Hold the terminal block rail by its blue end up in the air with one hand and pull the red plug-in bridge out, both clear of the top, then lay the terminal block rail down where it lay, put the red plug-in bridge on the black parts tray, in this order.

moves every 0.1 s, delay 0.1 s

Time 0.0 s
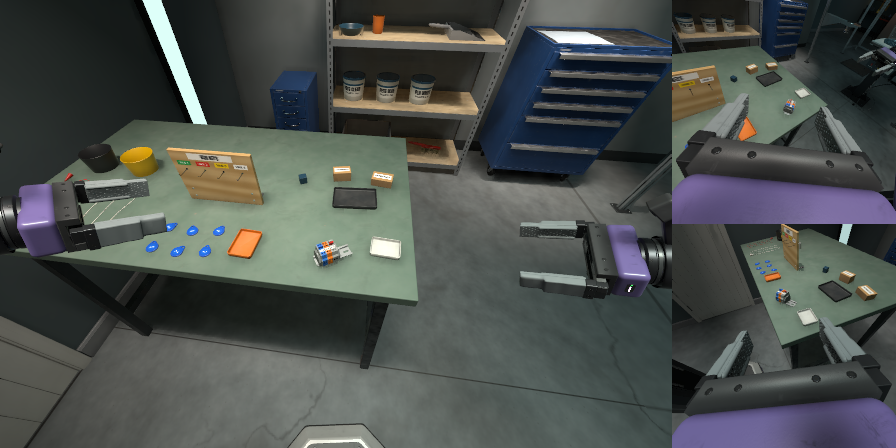C547 R578589317417539539539493592094e631589215 L433568324574533559563497423094e371593223

hold
R497500502500499499500 L503503501499500501500
R491501506500498498500 L508507503498501503500
R480503513499495496500 L518516506496502506500
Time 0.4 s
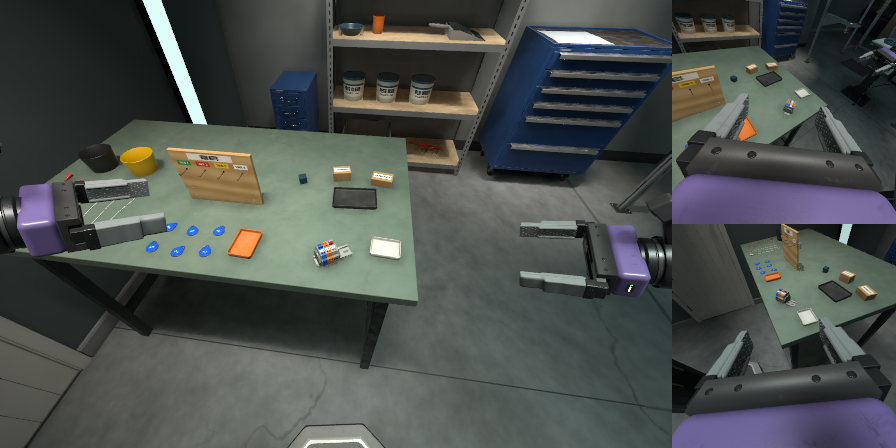C547 R578589317417539539539493592094e631589215 L433568325574533559563497423094e371593223

R467505522498492493500 L530526511494504511500
R455506530497488490500 L540535515492505514500
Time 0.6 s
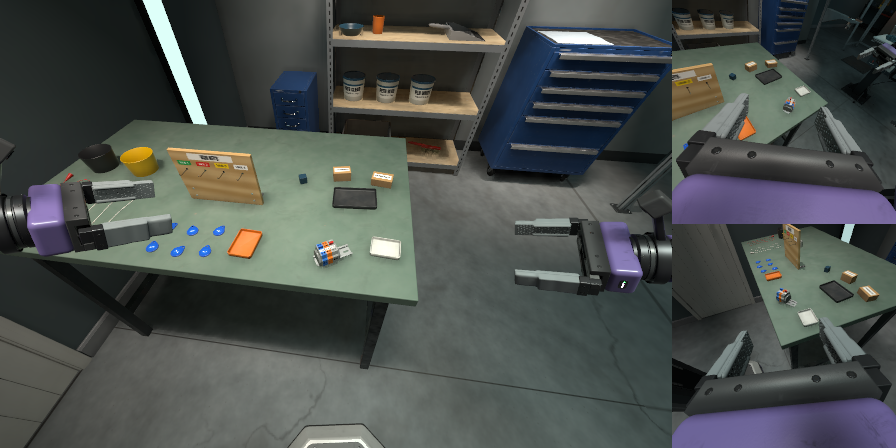C547 R576589319417541537537493592094e632587218 L435570325573536558563497422094e370591225

R448507536497486488500 L548542517491506517500
R443507538497485487500 L551546518490506519500
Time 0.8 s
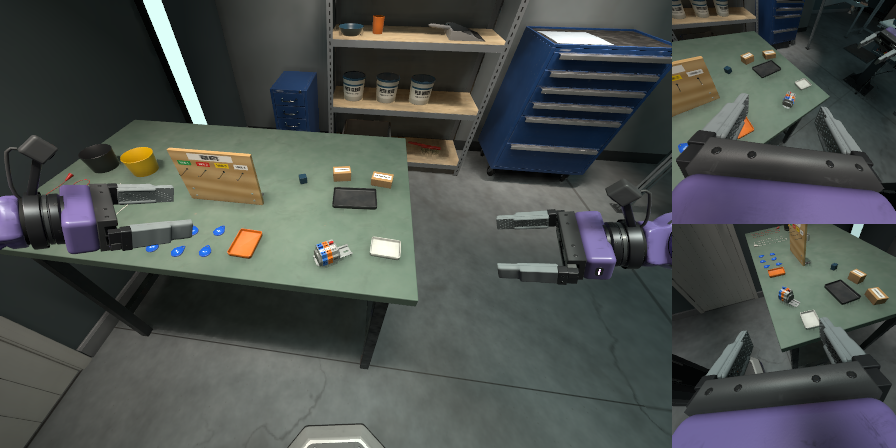C547 R569590323417546531531493595094e635583227 L441575328572543554561498421094e369585229

R441507539497485486460 L553547518489506520500
R440507540497485486460 L553547518489506520500
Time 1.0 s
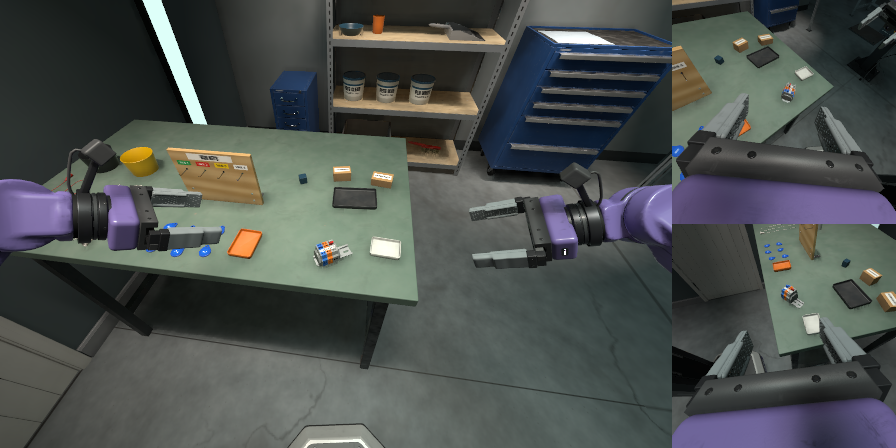C547 R560591329418552523522493597094e636577240 L450582330569554549558500419094e368575235

R440508540497485486462 L554547518489506520500
R441508540497485486500 L553547518489506519500
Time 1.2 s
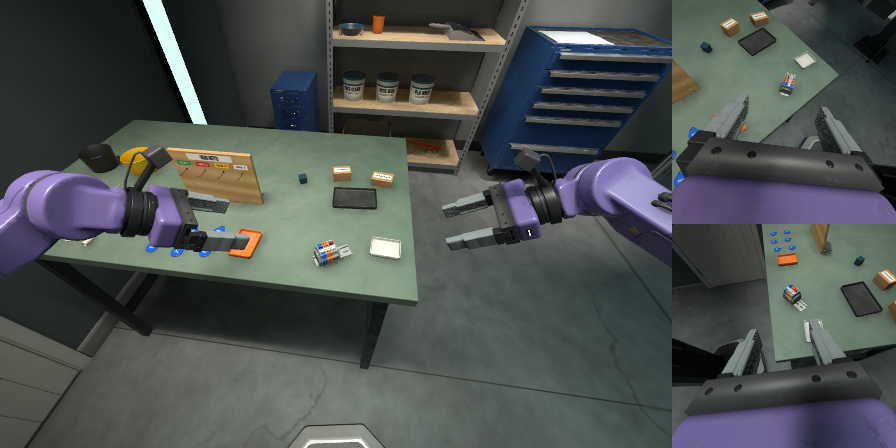C547 R553592334420557517515493599067e634570254 L456588333565562544556501417094e370562246

R441507540497484486500 L553547518489506519500
R443507539497485487500e443474574 L551548519489506519500
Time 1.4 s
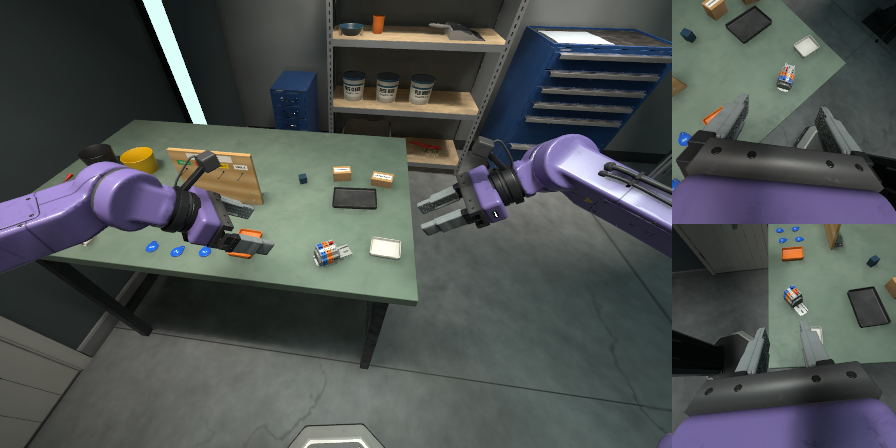C547 R544593340423564508506494600044e629563268 L465596336559571538553501415094e376551257

R446506537497486488500e438481566 L548550521490507520500
R455505531498489490500 L543550522490507519500
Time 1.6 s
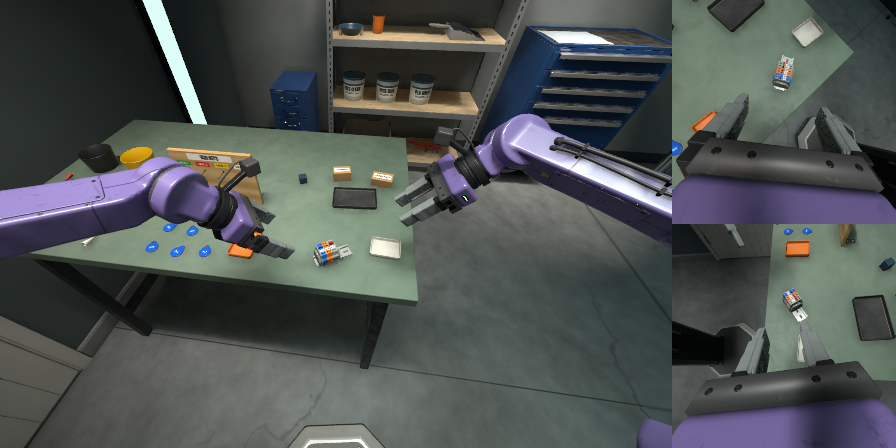C547 R532595348429571498494497600044e619558281 L475605340550582529549501413094e385544269

R466503523499491493500 L537549522491506518500
R479501513500495495500 L528542519492505515500
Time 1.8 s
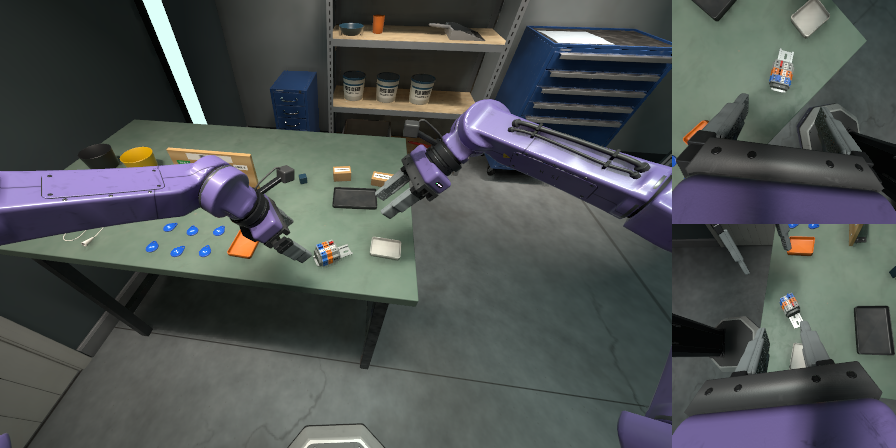C547 R524596354434575492487499599044e610556290 L482614343542588522545501411094e397541280

R489500506 L519532514494503511500
L511520509497502507500
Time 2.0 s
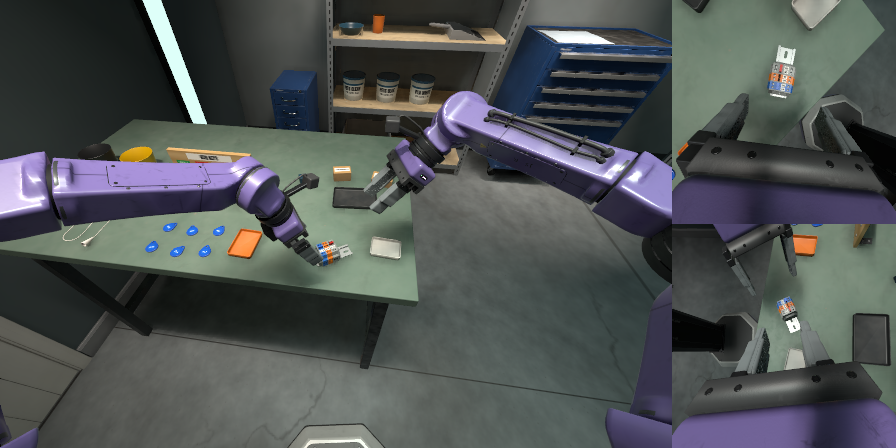C547 R520596357437577489482500598044e604555295 L487621347534593516542500409094e407541288

hold
hold
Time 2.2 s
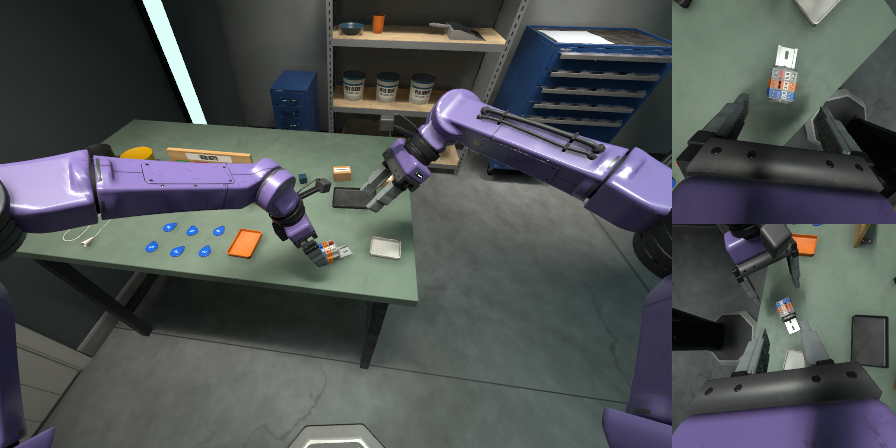C547 R519596357438578488482500598044e602554295 L489625348530595513541500409094e413543292

hold
hold
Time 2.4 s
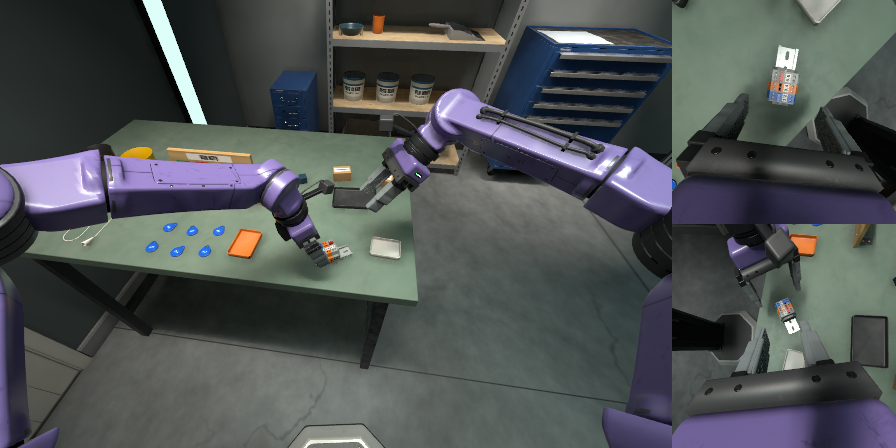C547 R518596357438578489482500598044e602554296 L490626349528595513541500409094e414543293

hold
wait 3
L502506502
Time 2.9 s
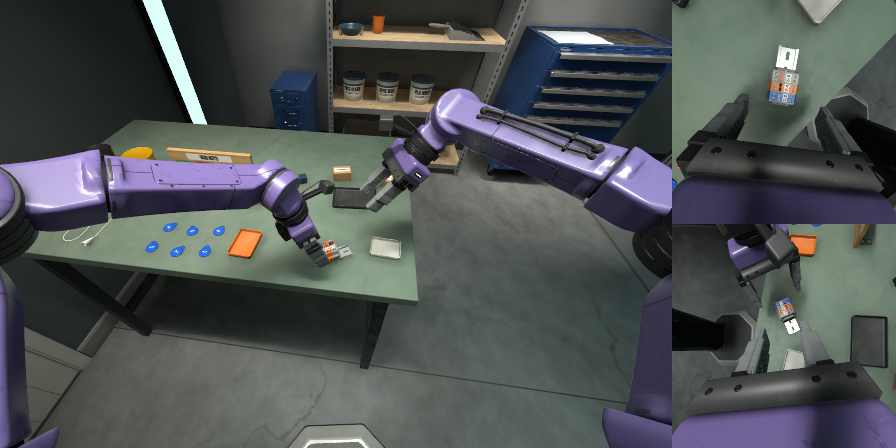C547 R518596357438578489482500598044e602554296 L490626349528595513541500409094e414543293

L504514503
L507525505
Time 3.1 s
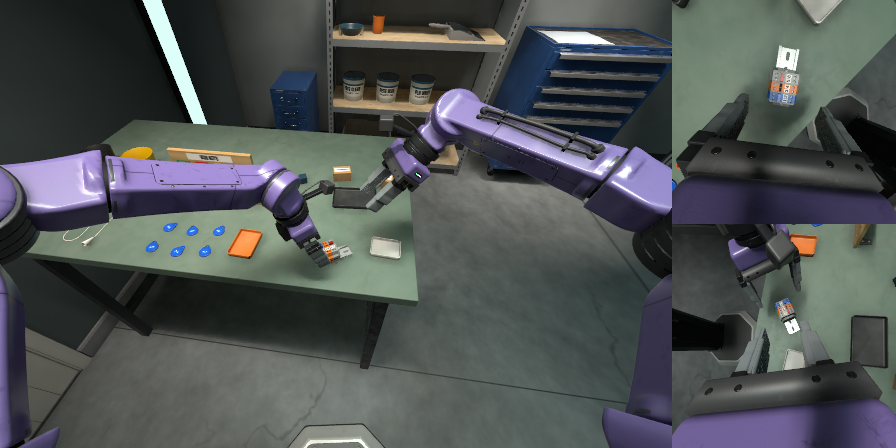C547 R518596357438578489482500598044e602554296 L490627350528595513541500409094e414543293

L508532507
L508533506
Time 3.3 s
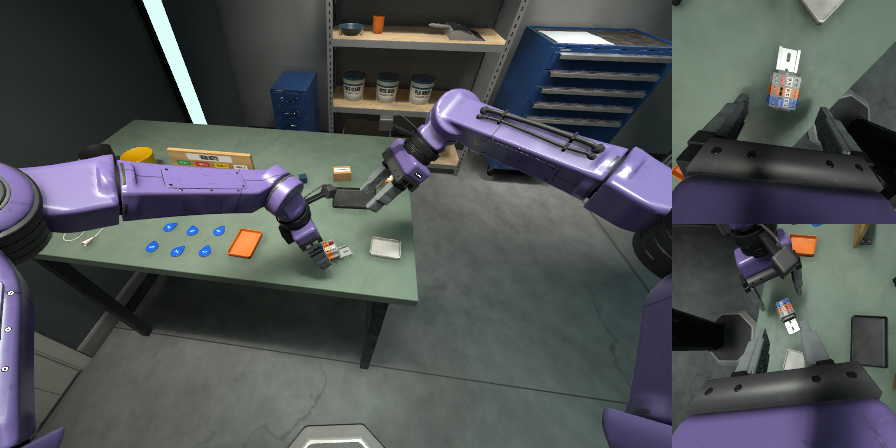C547 R518596357438578489482500598044e602554296 L491631350528595513541500409094e415545295

L506527505
L505518503
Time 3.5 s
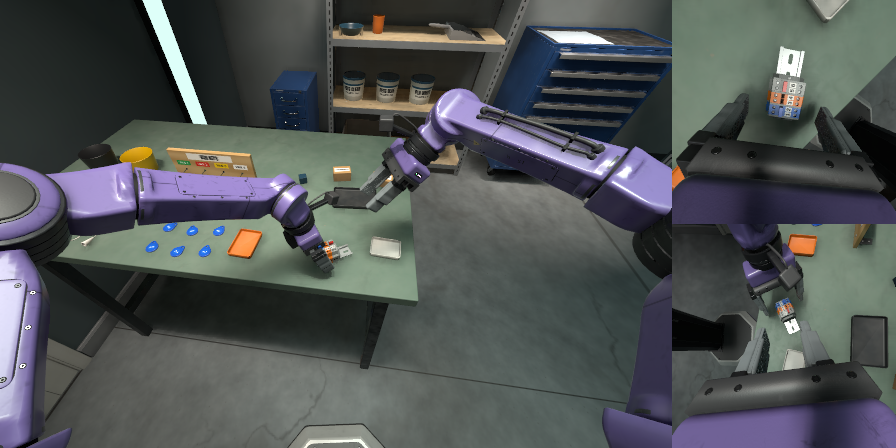C547 R518596357438578489482500598044e602554296 L492637351528595512541500409094e417548297

L503510502500499499460
L502505501500499499460
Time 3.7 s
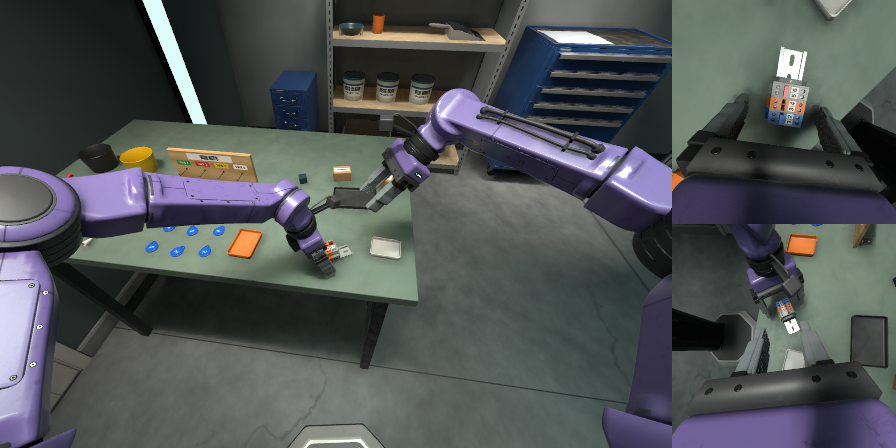C547 R518596357438578489482500598044e602554296 L493640352528595513541500409094e419550298

R500500500 L501502500500500500460
L500501500500500500460
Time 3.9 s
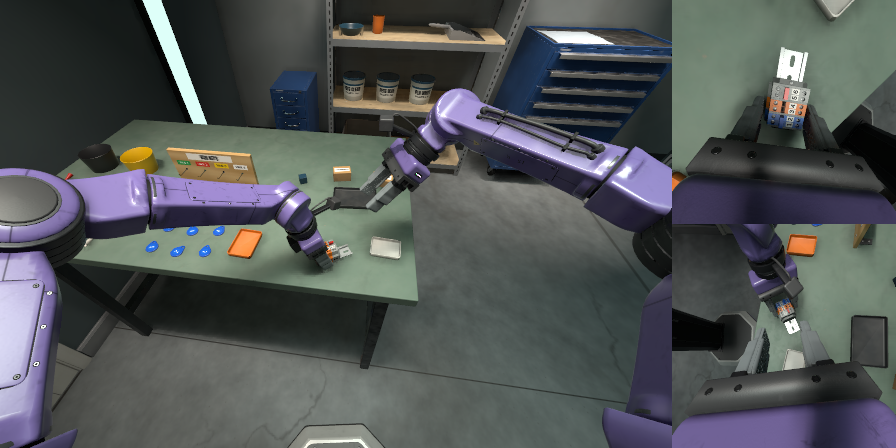C547 R518596357438578489482500598044e602554296 L493641352528595513541500409055e419551298

L500500500500500500460
L500500500500500500490
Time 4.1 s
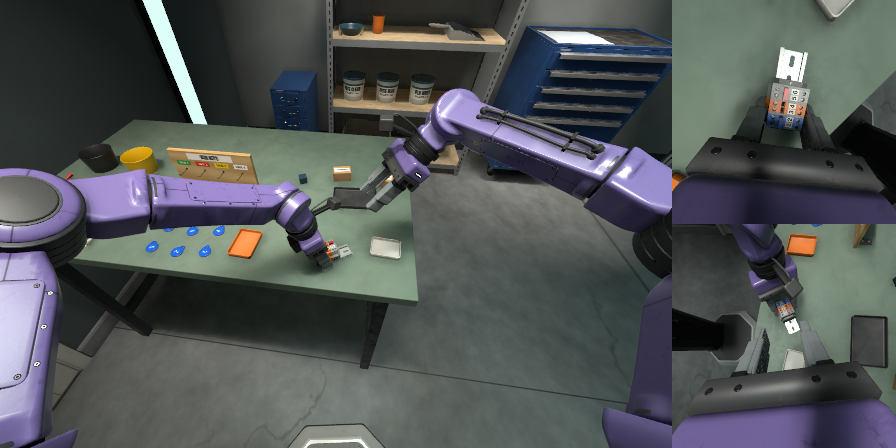C547 R518596357438578489482500598044e602554296 L494641352528595513541500409048e419551299

L500500500500500500490
L500500500500500500490
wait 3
R496500499 L500495499
R490501498 L500488499500501499500
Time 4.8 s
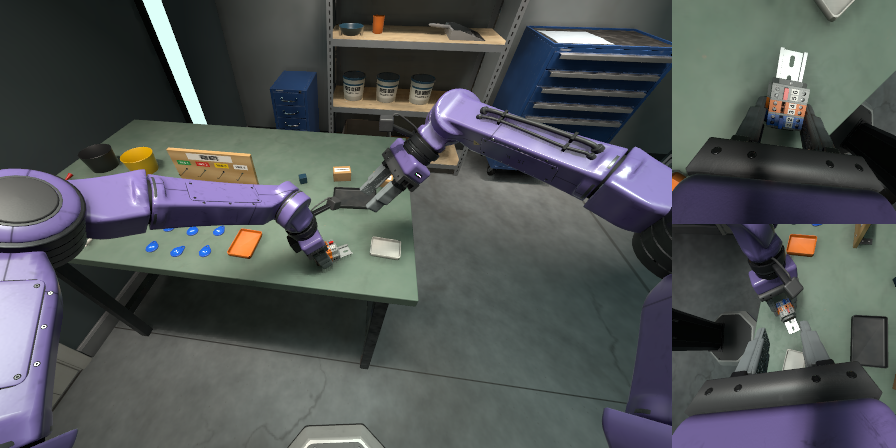C547 R518596357438578489482500598044e602554296 L494641352528595513541500409048e419551299

R479503497 L499477500502504496500
R468504495500499500500 L499469500503507492500
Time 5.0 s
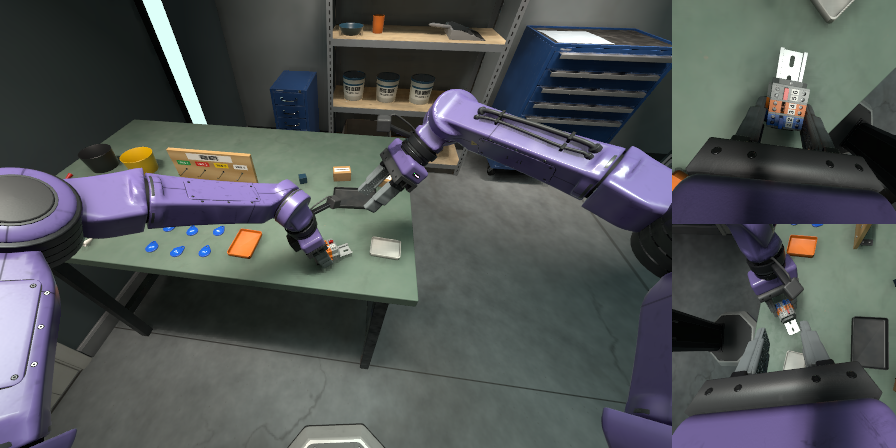C547 R517596357438578489482500598044e601554296 L493639352529595512541500409048e419551298

R459506494e480501512 L498465500504510488500
R454506493 L498464500504512485500
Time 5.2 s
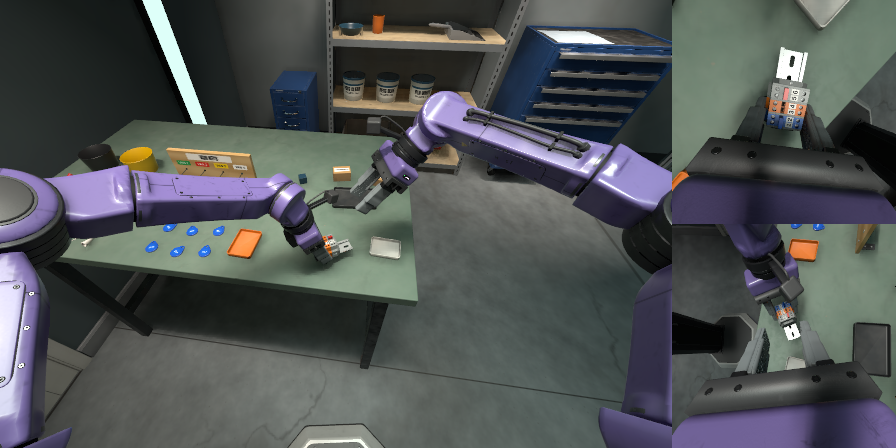C547 R513597357438578489482500598044e599553297 L493635352532594513538500408048e416550297

R454507494 L498466500505513483500
R458506494 L498468501505512483500
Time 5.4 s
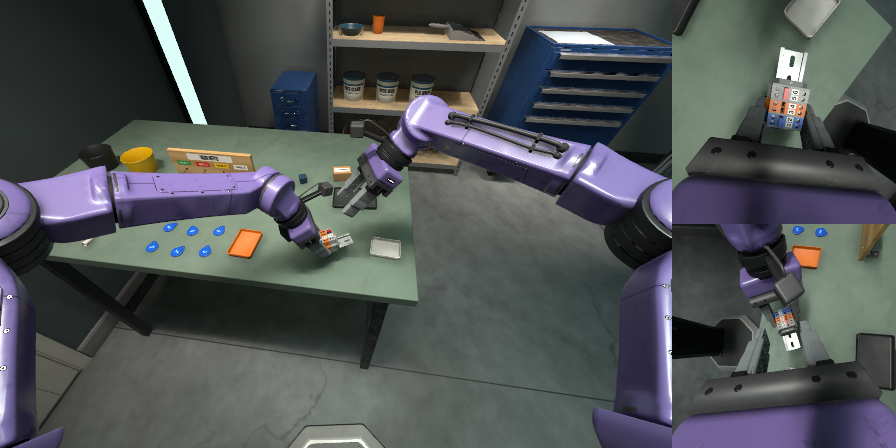C547 R504598355438578488481500598044e596554299 L493628352542590513530499405048e411550295

R467505495 L499474500504510486500
R476503496 L499480501503507490500
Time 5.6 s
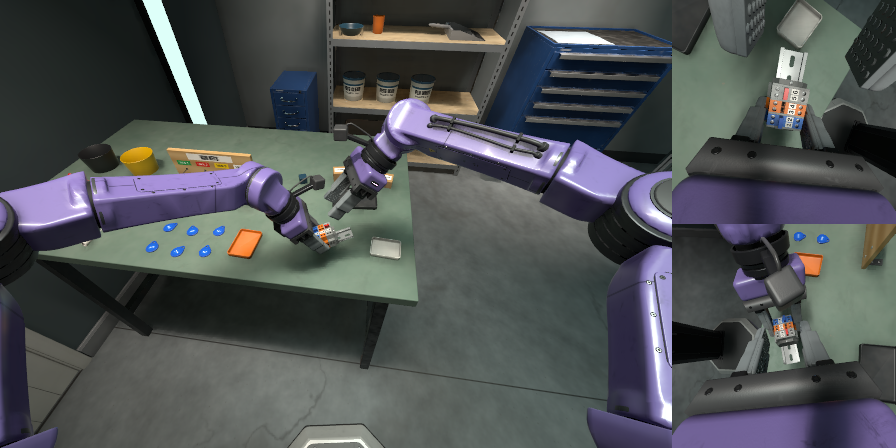C547 R497599354439578488481500598044e591553301 L493623352551585512524499403048e405553293

L499489500
L500495500501502497500
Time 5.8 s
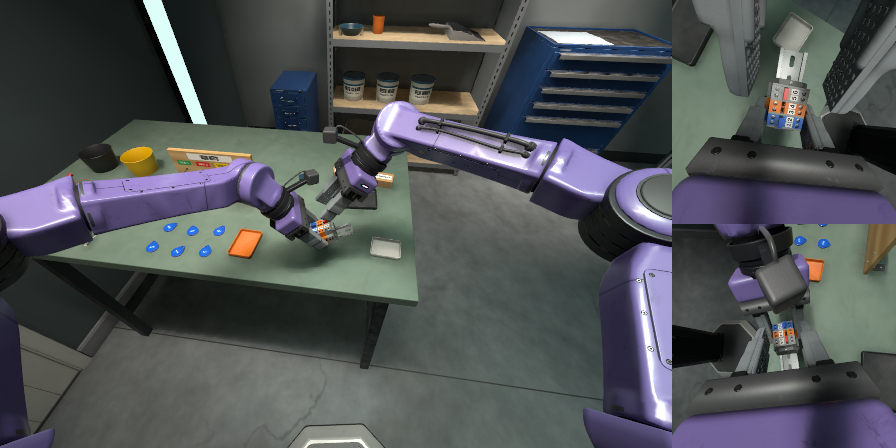C547 R494600354439578488481500598044e589553302 L493620352556582511520500402048e402555291

L500498500
hold
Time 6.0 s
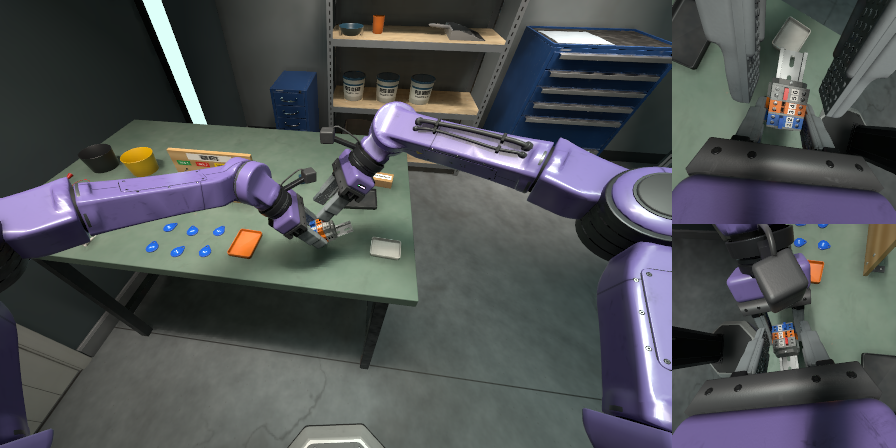C547 R493600354438578488481500598044e588553303 L493619352558581511519500402048e401555291

hold
hold
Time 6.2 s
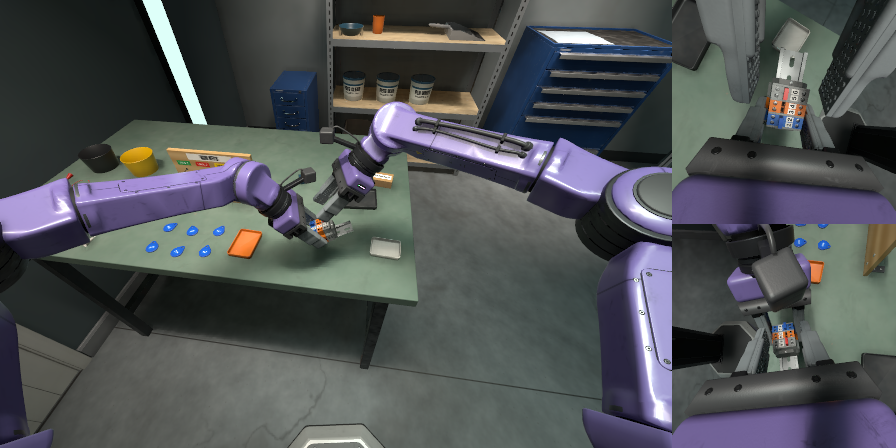C547 R493600354438578488481500598044e588553303 L493619352558581511518500402048e401556291

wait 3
R499503500500500500480
R499507500
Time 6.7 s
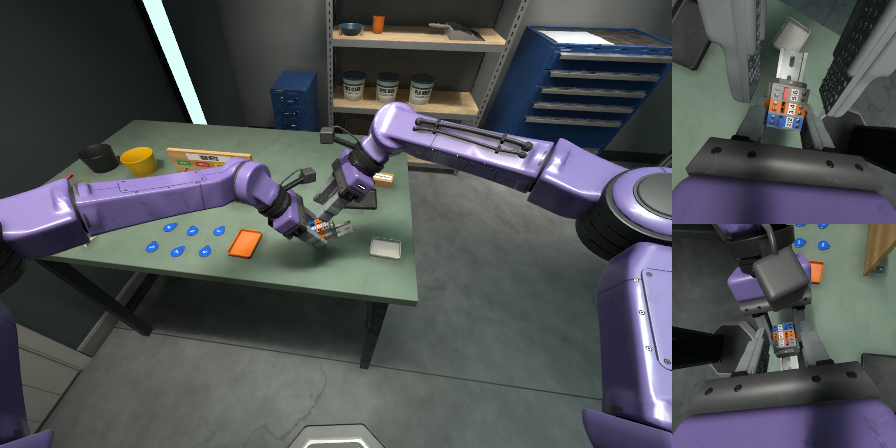C547 R493600354438578488481500598044e588553303 L493619352558581511519500402048e401556291

R499512499e502510502
R499516499501500501500e503510502
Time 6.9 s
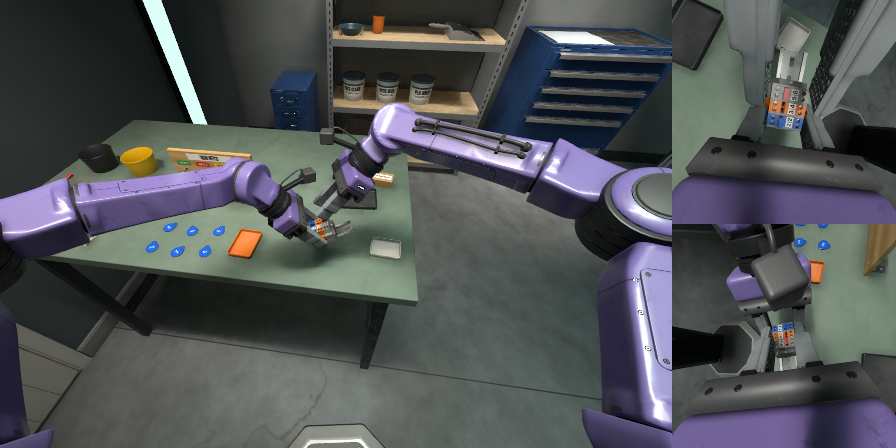C547 R492601354438578488481500598024e588553303 L493619352558581511519500402048e401556291

R499515500
R499513500
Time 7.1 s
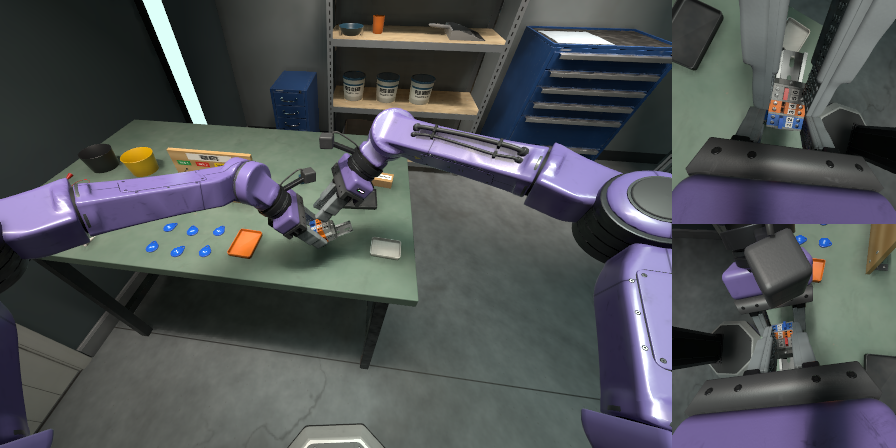C547 R492602353438578488481500598024e588555303 L493619352558581511519500402048e401556291

hold
hold
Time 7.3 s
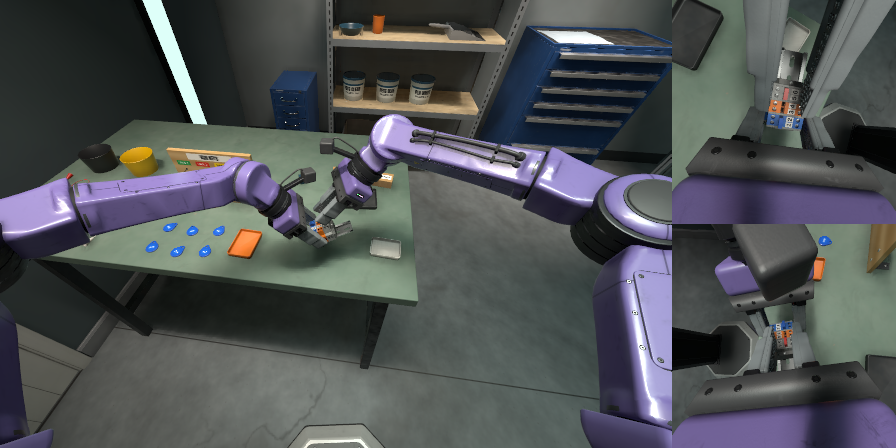C547 R492605354438577489481499598024e588556303 L493619352558581511519500402048e401556291

hold
hold
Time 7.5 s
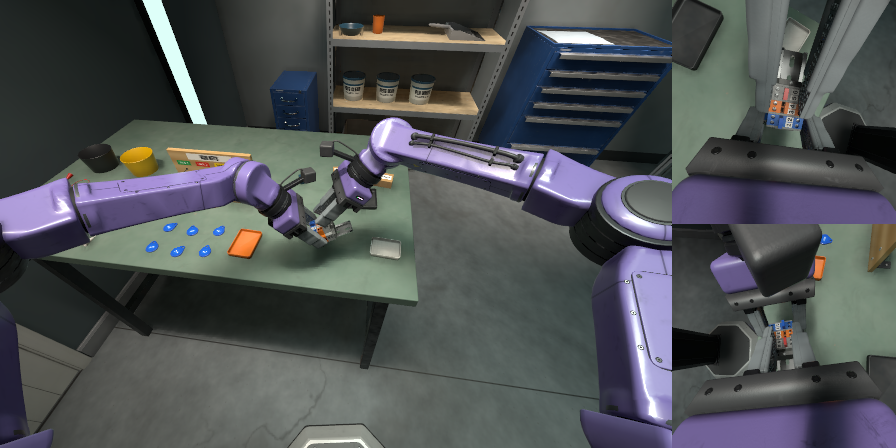C547 R492606353438577489481499598024e588556303 L493619352558581511519500402048e401556291

R500500499500500500476
hold
hold
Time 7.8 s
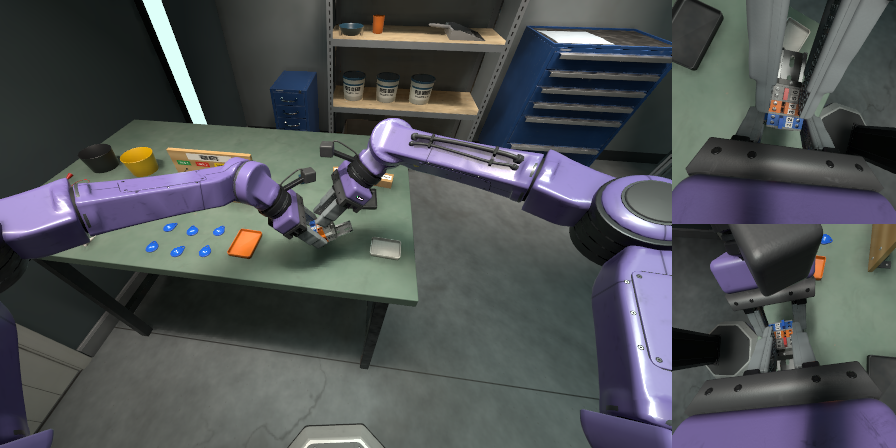C547 R492607353438577489481499598024e588556303 L493619352558581511519500402048e401556291

hold
R500498500
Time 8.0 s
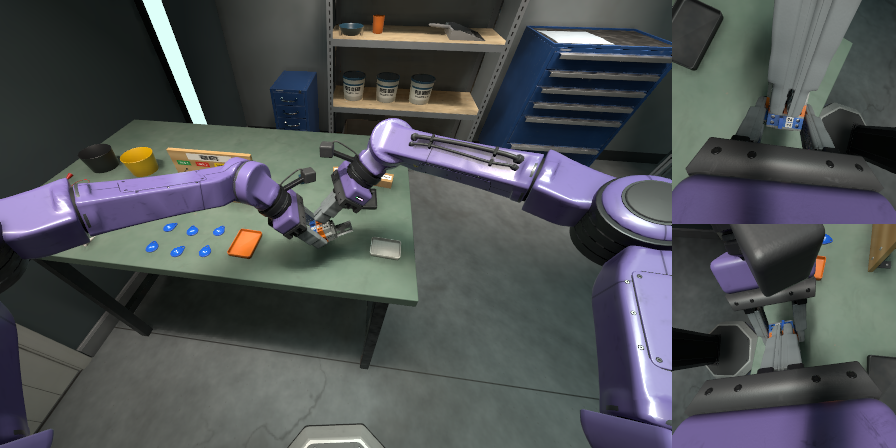C547 R492607353438577489481499598003e588556303 L493619352558581511518500402048e401556291

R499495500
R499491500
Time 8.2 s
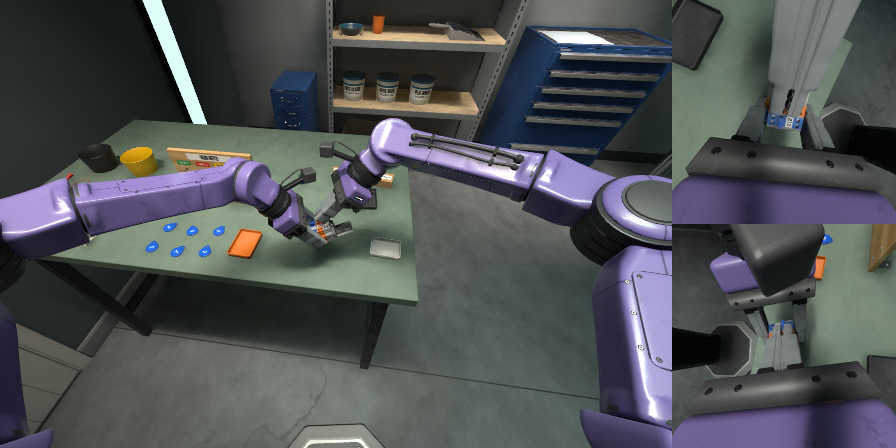C547 R492606353438577489481499598003e588556303 L493619352558581511519500402048e401556291

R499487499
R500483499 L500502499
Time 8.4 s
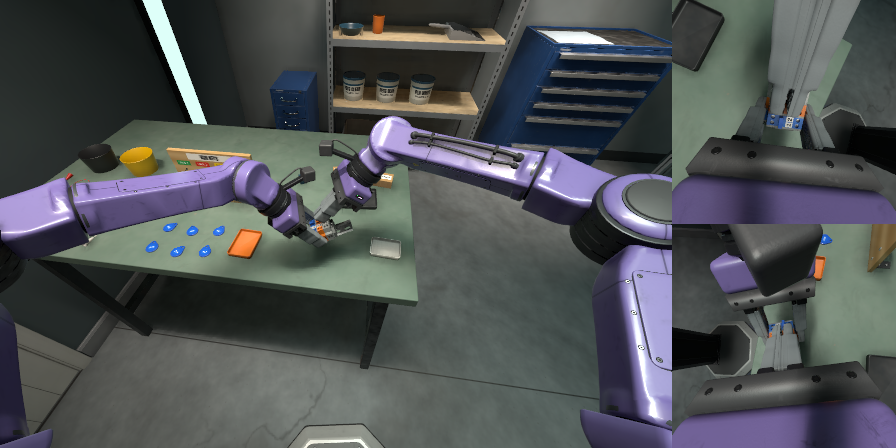C547 R492606353438578489481499598003e588556303 L493618352558580511519501402048e400556291

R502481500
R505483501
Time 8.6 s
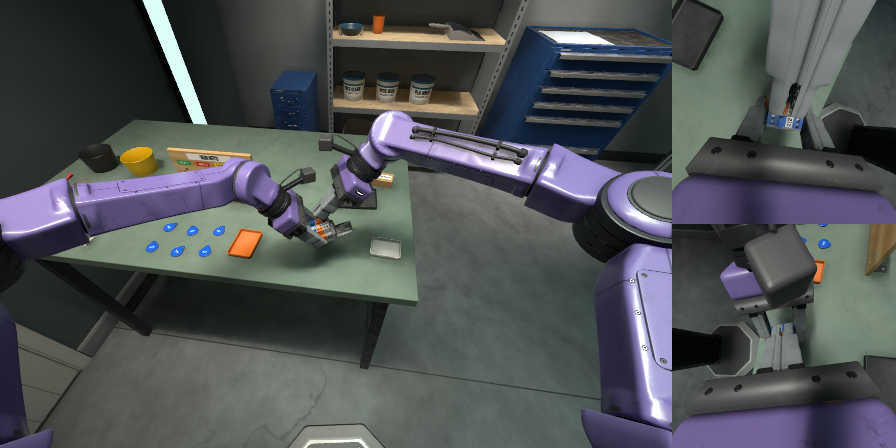C547 R492602353438578489481499598004e588554303 L493619352558581511518500402048e401556291

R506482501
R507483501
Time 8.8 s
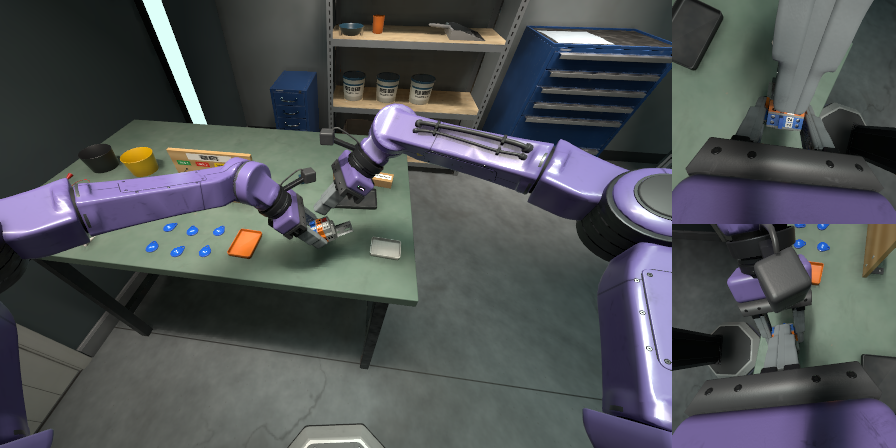C547 R492600353438577489481499598000e588553302 L493619352558581511519500402048e401556291

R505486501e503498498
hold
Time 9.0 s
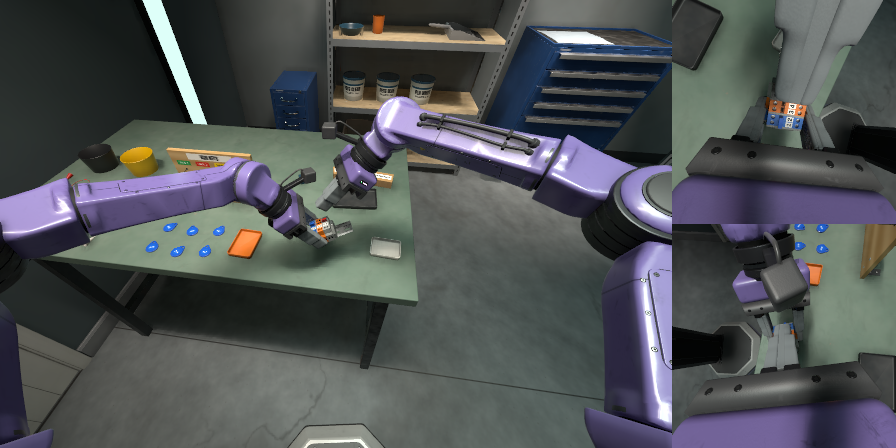C547 R494597354438577489481499598000e589552302 L493619352558581511519500402048e401556291

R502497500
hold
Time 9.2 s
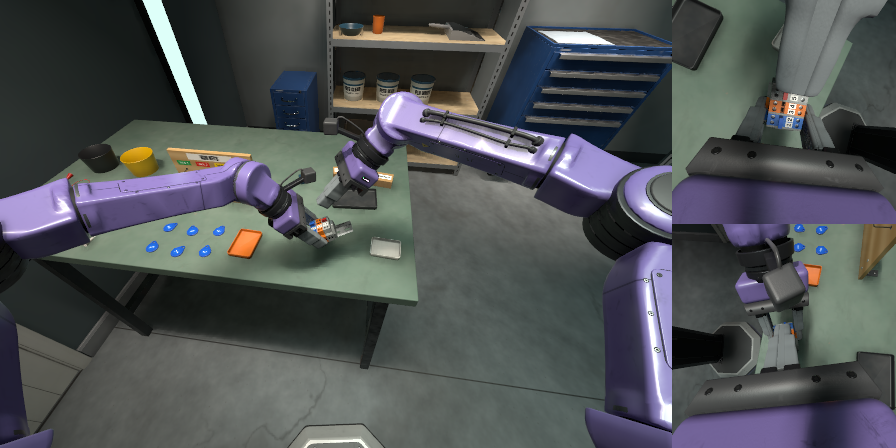C547 R494596354438577489481499598000e589552302 L493619352558581511519500402048e401556291

hold
R500500500500500500524
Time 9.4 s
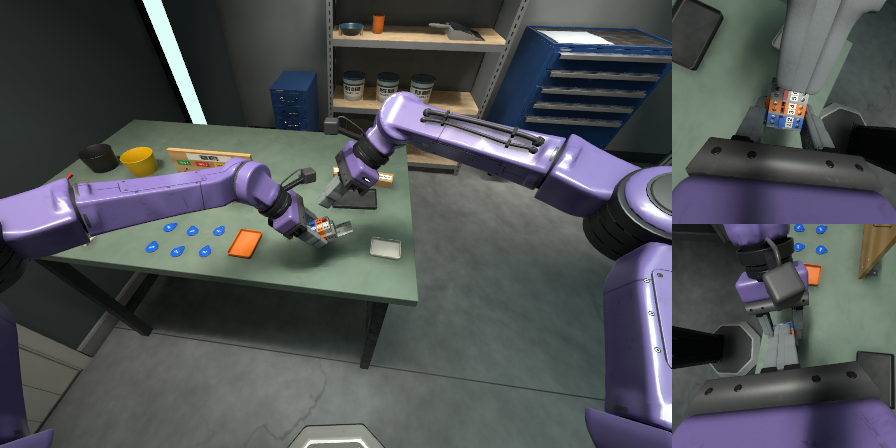C547 R494596354438577489481499598000e589552302 L493619352558581511519500402048e401556291

R499503499
R497508499
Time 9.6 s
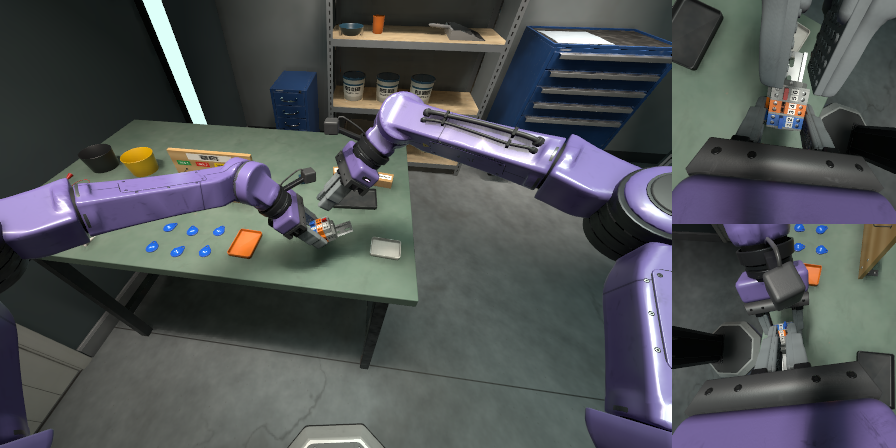C547 R494596354438577489481499598024e589552302 L493619352558581511519500402048e401556291

R495515499
R494520499
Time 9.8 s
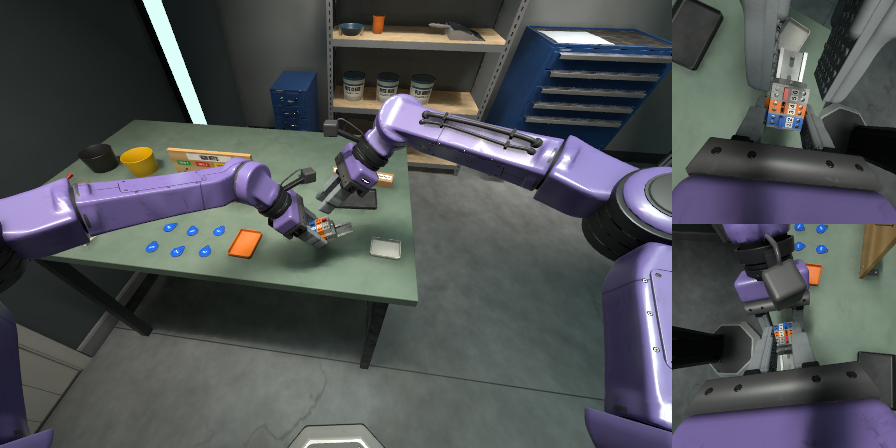C547 R494597354438577489481499598024e589552302 L493619352558581511519500402048e401556291

R495522499
R497521499
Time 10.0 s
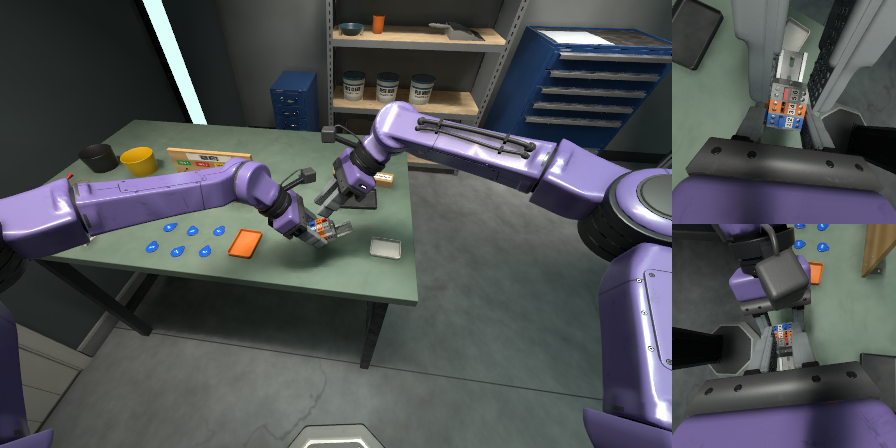C547 R493600354438577489481499598024e588553302 L493619352558581511519500402048e401556291

R498517499
R499513499
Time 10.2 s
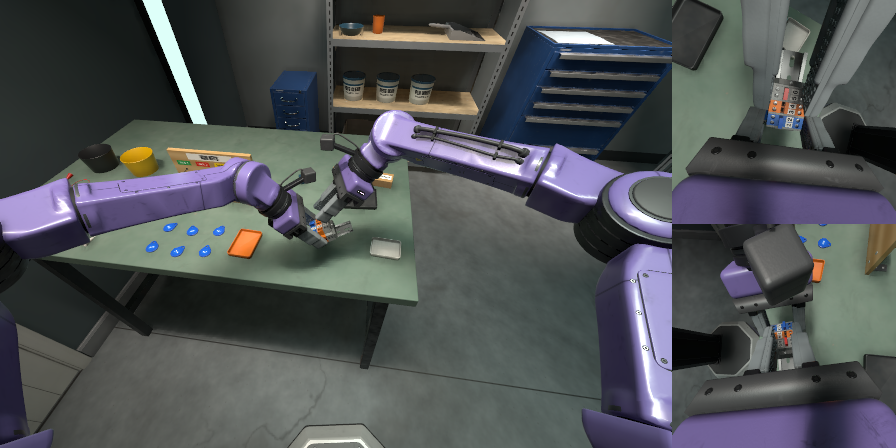C547 R492603353438577489481499598024e588554303 L493619352558581511519500402048e401556291

hold
R500505500
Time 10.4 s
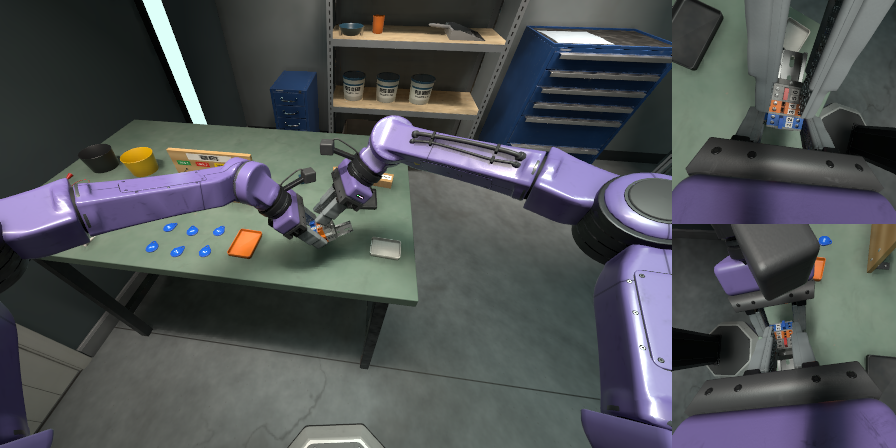C547 R492605353438577489481499598024e588555303 L493619352558581511519500402048e401556291

R500502500
hold
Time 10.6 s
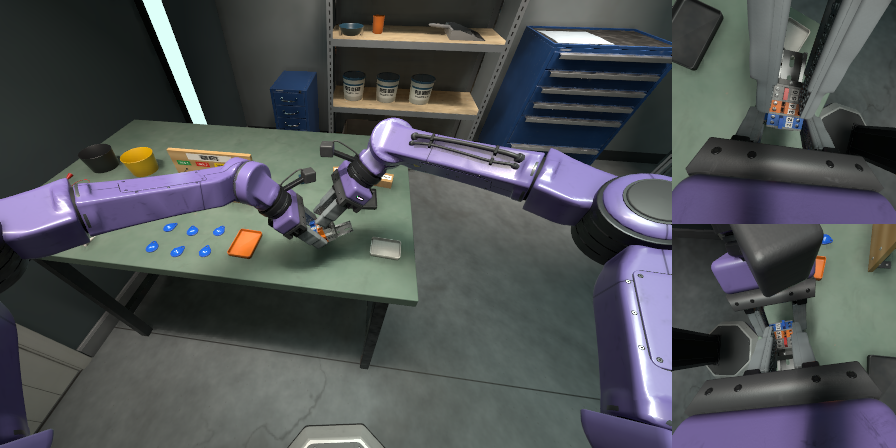C547 R492607353438577489481499598024e588555303 L493619352558581511519500402048e401556291

hold
R500500499500500499476
hold
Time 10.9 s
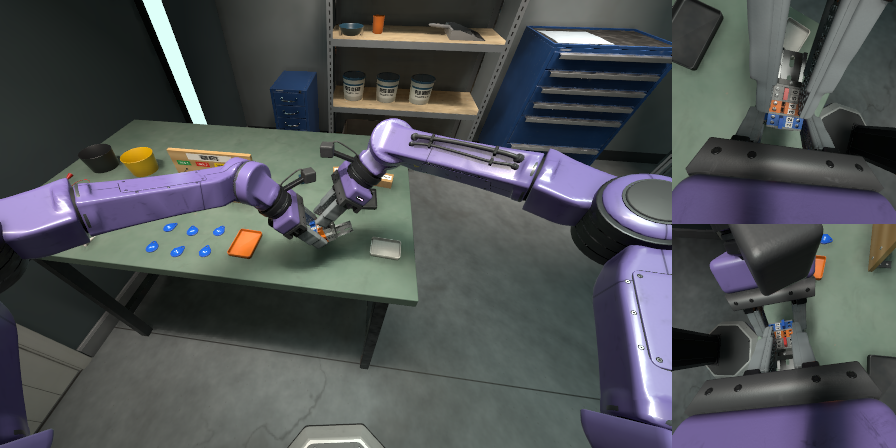C547 R492607353438577489481499598024e588556303 L493619352558581511519500402048e401556291

R500499500
hold
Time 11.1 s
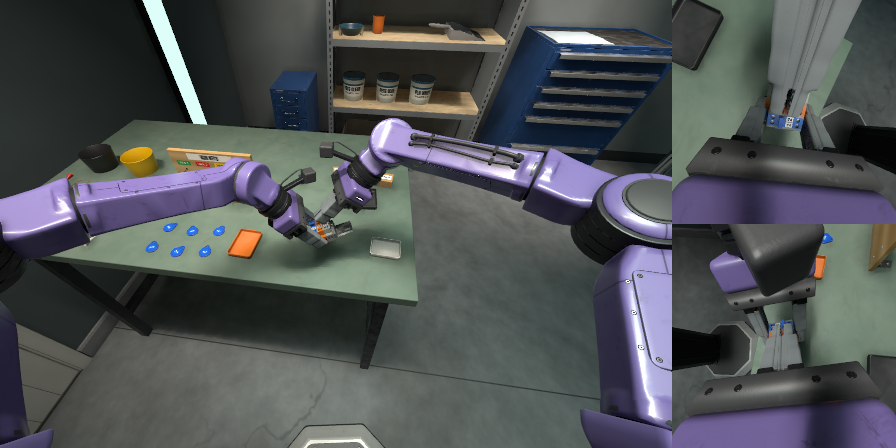C547 R492607353438578489482499598003e588555303 L493619352558581511518500402048e401556291

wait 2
R500496499
R499493499
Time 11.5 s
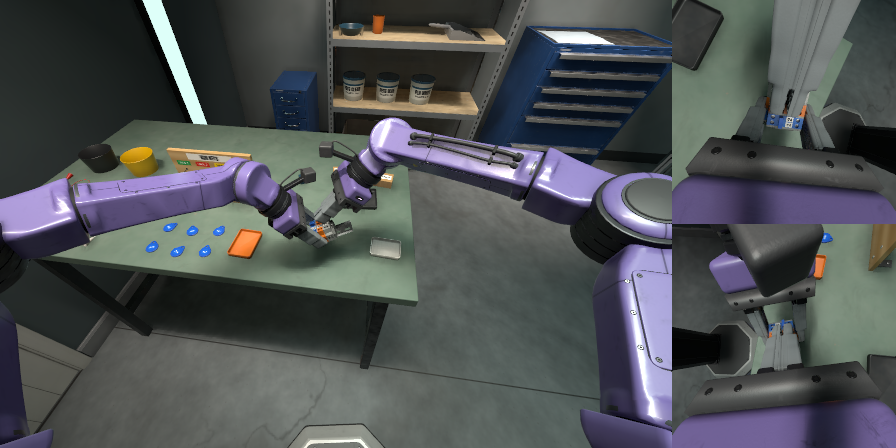C547 R492607353438578489482499598003e588555303 L493619352558581511519500402048e401556291

R499489499e501499499
R500485500
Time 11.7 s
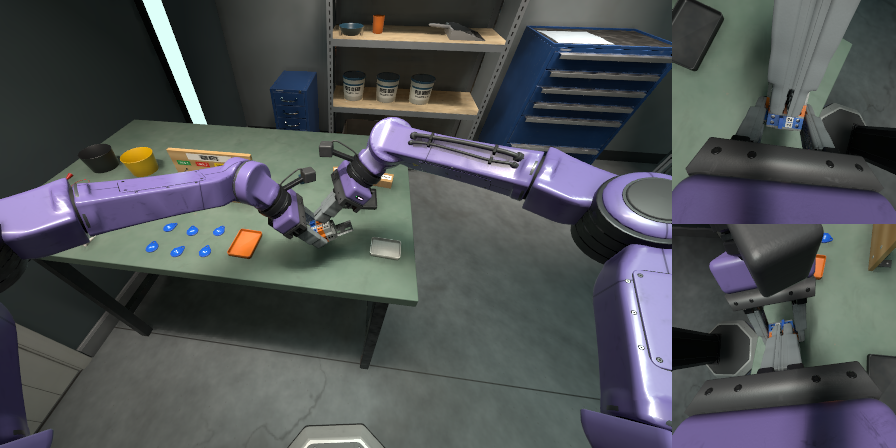C547 R492606353438578489482499598003e588555303 L493619352558581511518500402048e400556291

R501482500
R502480500
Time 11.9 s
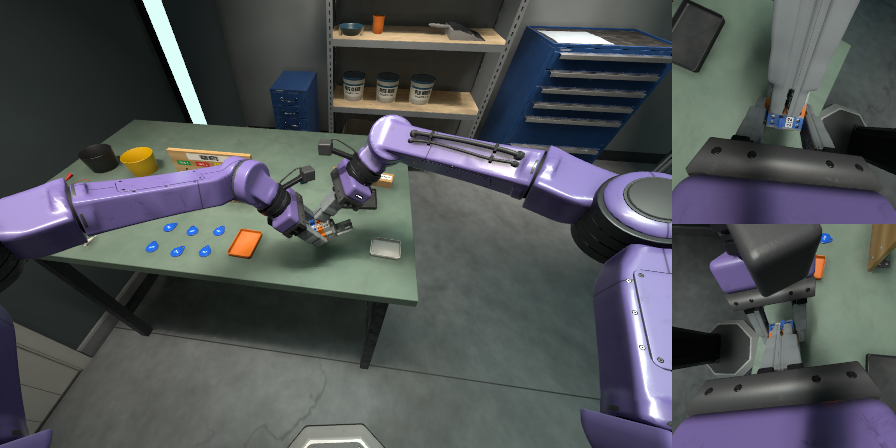C547 R492605353439578489482499598003e588555303 L493618352559580512518501402048e400556290

R505478501
R508479501
